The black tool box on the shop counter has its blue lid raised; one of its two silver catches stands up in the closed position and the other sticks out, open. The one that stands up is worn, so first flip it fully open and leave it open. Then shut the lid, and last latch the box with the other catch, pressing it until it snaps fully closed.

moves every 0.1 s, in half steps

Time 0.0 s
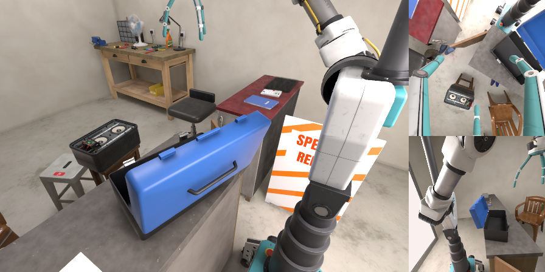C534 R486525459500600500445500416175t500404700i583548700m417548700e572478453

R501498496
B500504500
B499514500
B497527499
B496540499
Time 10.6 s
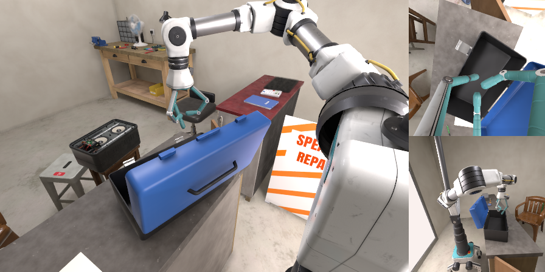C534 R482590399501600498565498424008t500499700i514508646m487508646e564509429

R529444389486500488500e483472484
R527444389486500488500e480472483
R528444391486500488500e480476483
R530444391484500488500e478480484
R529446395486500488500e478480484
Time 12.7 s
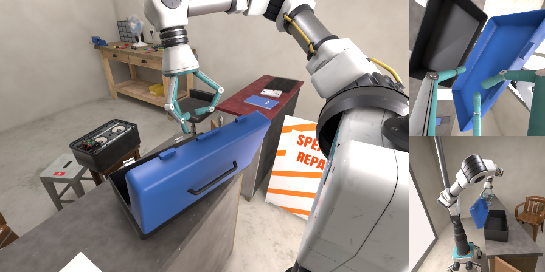C534 R493570358517597481563474426036t500458703i514508646m487508646e555498421

Rt500482498
Rt500482497
hold
hold
R516502478
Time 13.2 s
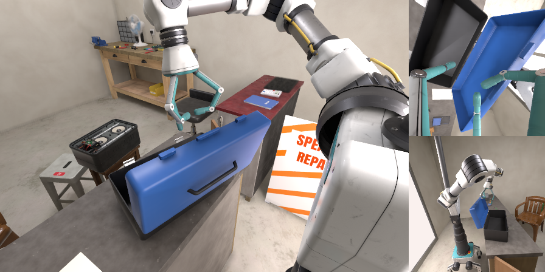C534 R493570358517597481563474426053t500433700i514508646m487508646e555498421

R535506458
R552510438
R560512428498500501500
R560516428e510490497
R556518431
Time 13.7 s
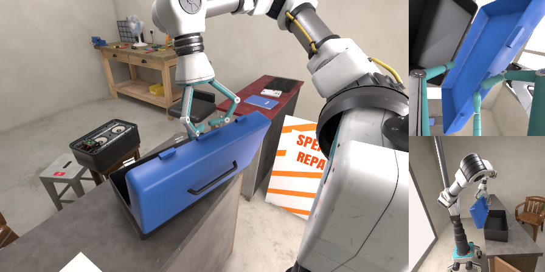C534 R503572346517597480563474427053t500433700i514508646m487508646e556496420

R554522436500500500500
R549524441
R537532455
R524540470
R511546486
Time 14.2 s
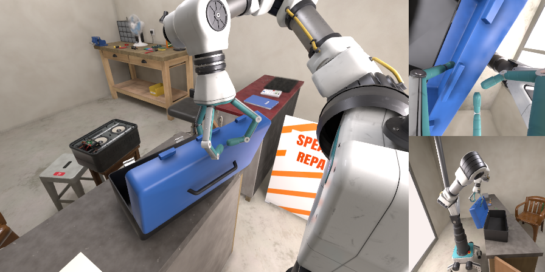C534 R512579335517597480563474427053t500433700i514508646m487508646e554495419

R499546498
R490540507
R486530515
R481512520
R478496523
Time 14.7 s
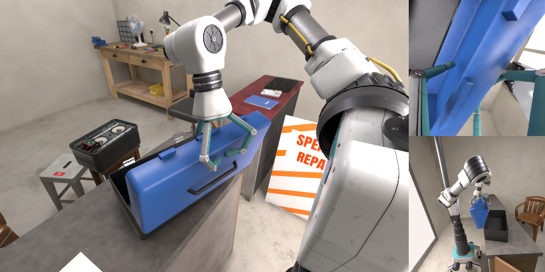C534 R511587337517596480563474427053t500433700i514508646m487509646e552499420

R473484529500500500500
R469478535e517504509
R461476543497500497500e516508512
R454474549497500497500
R452476554495500497500
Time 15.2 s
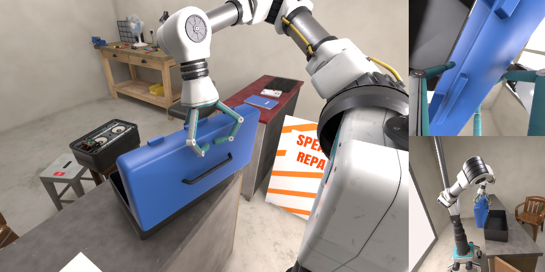C534 R503583346518596479562472427053t500433700i514509646m487509646e554500422

R450480557495500497500
R450488557496500495500
R448492557496500495500
R448498557
R448504557497500497500
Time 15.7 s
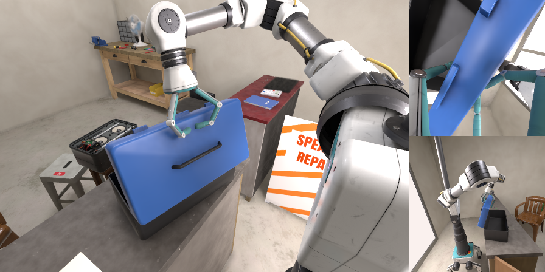C534 R492580359521595475561468428053t500433700i514508646m486508646e553504424

R450510557497500497500e484518503
R450516555497500497500
R449520553497500497500
R453526552497500497500
R455530551
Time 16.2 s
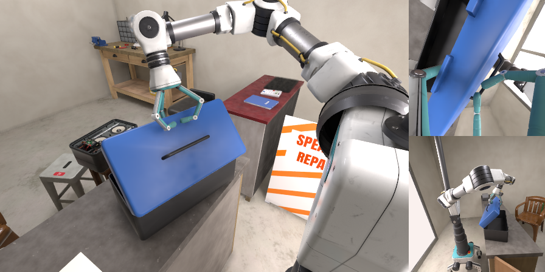C534 R482584371524593472560463429053t500433700i514508646m487508646e547509424

R456536549
R458540546500500500500t500501499
R461544543
R462548541
R465552538500500500500t500502501
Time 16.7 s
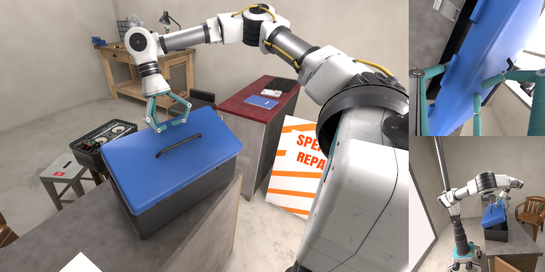C534 R472593382525592471560462430054t500432699i514508646m487508646e541516424

R473554529497500497500
R479552521494500495500t500504502
R484546515494500495500e478530496
R489536512t500505501
R492524507t500504500
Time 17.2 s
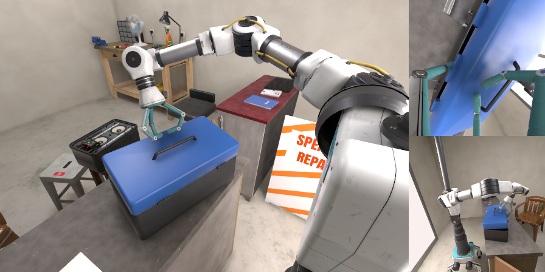C534 R468604388528590467559457431053t500433701i514508646m487508646e535523423

R495516504t500503499
R496512501t500501498
R498510501t500500498
R499508498t500500499
R499506498t500502500
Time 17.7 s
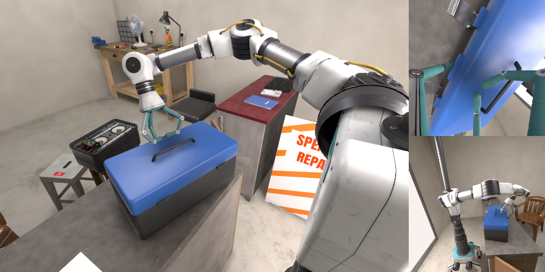C534 R466608389528590467559457431055t500431698i514508646m487508646e534525423

R501506498t500504502
R501508498t500506503
R501508498t500507503
R501510496t500507502
Rt500505501
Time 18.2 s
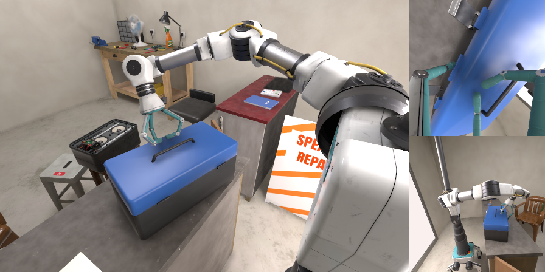C534 R466610389527591468559458431051t500436701i514508646m487508646e534526423

Rt500501499
Rt500497497
Rt500495496
R501498498t500493496
R498498501t500497500
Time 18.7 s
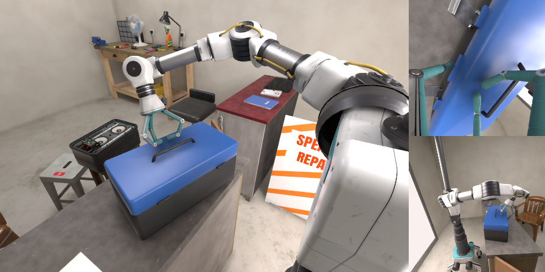C534 R466611389527591468559457431054t500431697i514508646m487508646e534526423

R482496510506500505500t500501502
R462494520509500508500
R439492519514500511500t500502501
R424492511514500512500
R409492496517500514500
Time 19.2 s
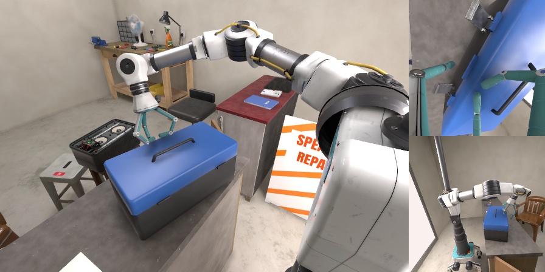C534 R457610393523594473561465429054t500432699i514508646m487508646e529526419

R402490486517500516500
R397490479519500515500
R399490476517500516500
R412490479515500514500
R433492485512500511500
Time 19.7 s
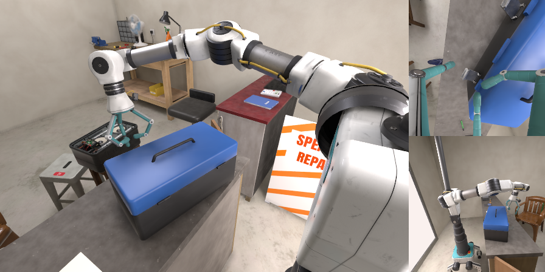C534 R435609390513598485564480426054t500432699i514508646m487508646e514525408

R462494491
hold
R497498497
hold
hold
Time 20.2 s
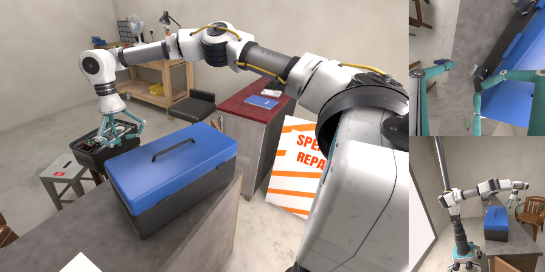C534 R430609390510599488564484425054t500432699i514508646m487508646e511526405

Rt500527500
hold
Rt500524500
Rt500516500
hold
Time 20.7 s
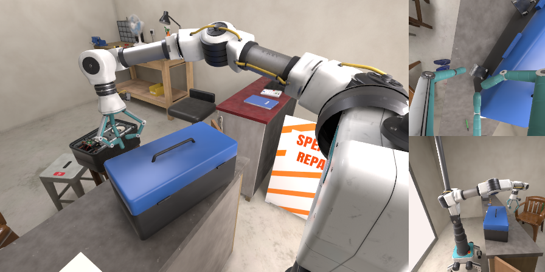C534 R430609390510599488564484425032t500465700i514508646m487508646e511526405

hold
hold
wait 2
R501522498
R499546498499500496500
R499568498496500495500
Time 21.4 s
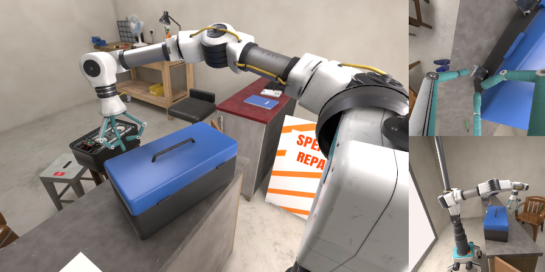C534 R430612390510599488564484425028t500471700i514508646m487508646e511528404

R499570496494500494500
R507558488491500492500
R515538481489500491500
R520508475489500491500
R518482478491500492500
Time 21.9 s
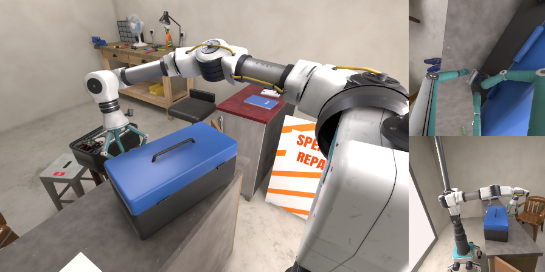C534 R432623387517597481563474426028t500471700i514508646m487508646e508537403

R514460483494500495500
R510452486t500501500e502474499
R512450484t500503500
R515454481502500501500t500504499
R516462478508500506500t500505499
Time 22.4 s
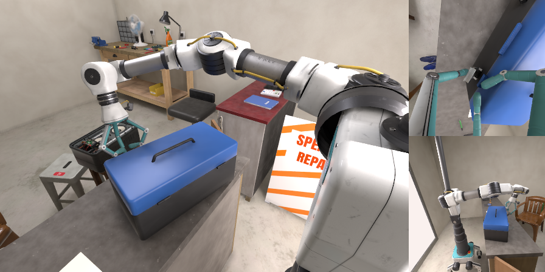C534 R434615384518596479562472427027t500472700i514508646m487508646e510531404

R520470477514500510500
R520480477522500518500t500501500
R518488478528500523500t500498500
R515496479528500525500t500495501
R510502484523500522500
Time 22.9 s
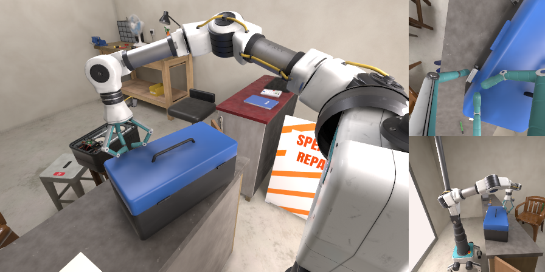C534 R437611381505600495565492424027t500472699i514508646m487508646e517519408

R505510490515500514500t500499500
R503514495509500508500
R501518498
R501518498
R501520498
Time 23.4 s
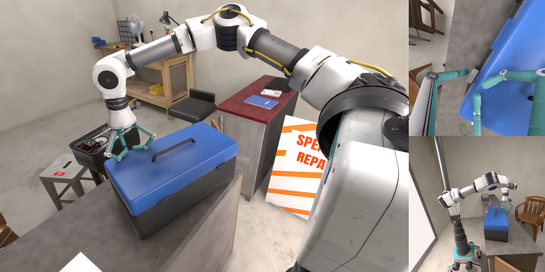C534 R437613380498600501565502424028t500471699i514508645m487508645e519516408

hold
hold
Rt500514501
hold
Rt500515500
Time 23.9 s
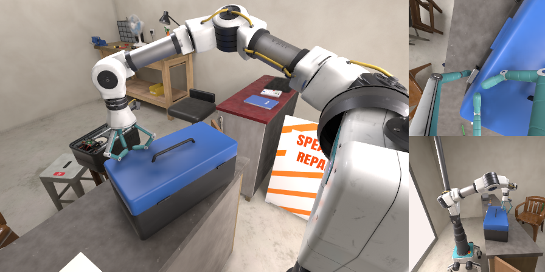C534 R437613380499600501565501424023t500478701i515508645m487508645e519516408

Rt500518497
Rt500521495
Rt500523493
hold
R506518494
hold
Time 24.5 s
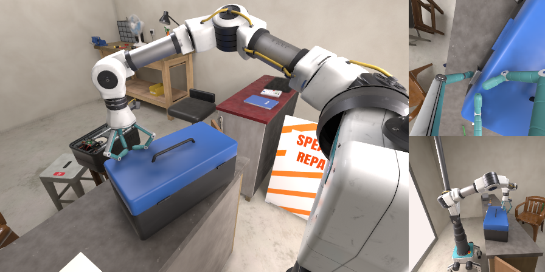C534 R436613381498600502565502424020t500485701i515510645m487510645e519516408

hold
R500498500t500512499i499497501m499498501
R493476511t500514499m499497501
R482450522t500515499i498497501m500497501
R477424528t500514498i499499500
R489402524500500500500t500513497i500501500m500501500
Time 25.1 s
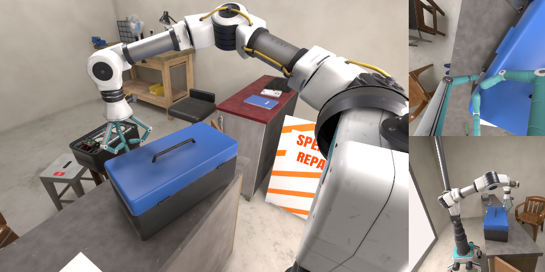C534 R434606384499600502565502424008t500501700i513507646m486507646e519514408

R501392518t500502499m500501500
R514384511t500496500
R518382505499500498500t500494501e523450493
R520388502e522452491
R517398501
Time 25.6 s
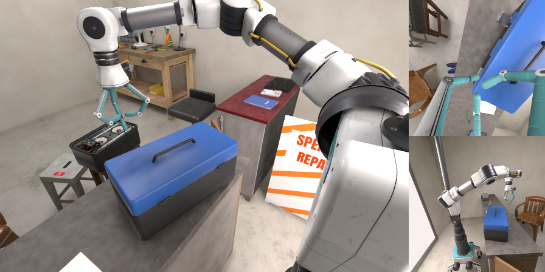C534 R436582388499600501565501424008t500501700i514508646m486508646e524504406

R515418500499500498500
R511438501
R506464498
hold
hold
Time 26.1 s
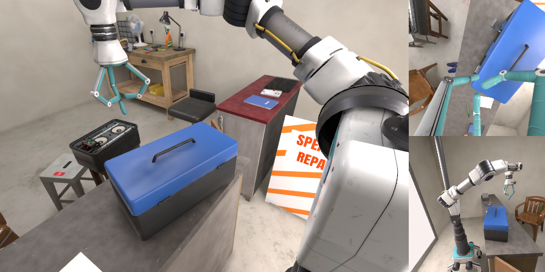C534 R438570388500600501565501424008t500501700i514508646m486508646e526499405

R501498498500500500500
hold
Rt500499500
Rt500485504i505503515m495503515
Rt500455508i525514540m476514540
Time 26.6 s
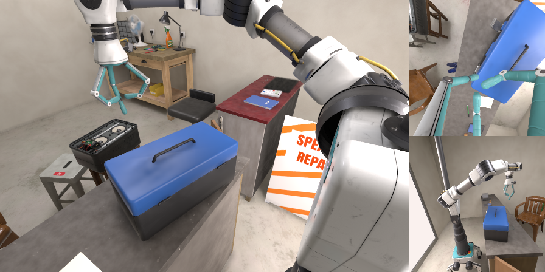C534 R438570388500600501565501424013t500496701i515509650m485509650e526499405

Rt500430504i552530549m449530549
Rt500428496i560534533m440535533
Rt500451491i539523511m460523511
Rt500477494i517510500m483510500
Rm496502500
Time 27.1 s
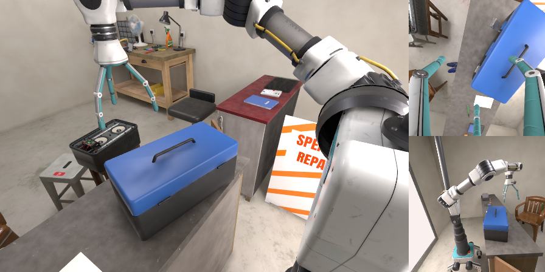C534 R438570388500600501565501424175t500405700i582548700m418547699e526499405

hold
hold
hold
hold
hold
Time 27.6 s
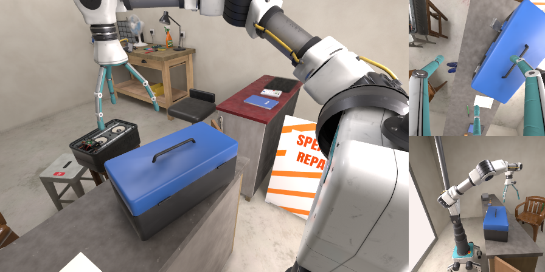C534 R438570388500600501565501424175t500404699i584549699m416548700e526499405

hold
hold
hold
hold
hold
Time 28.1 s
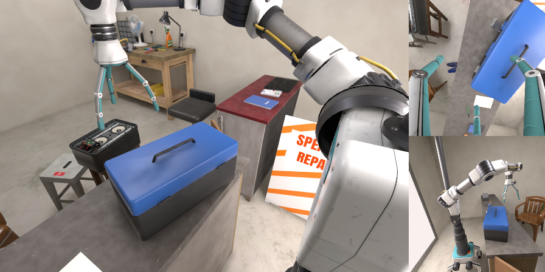C534 R438570388500600501565501424175t500404699i584549699m416548700e526499405

done
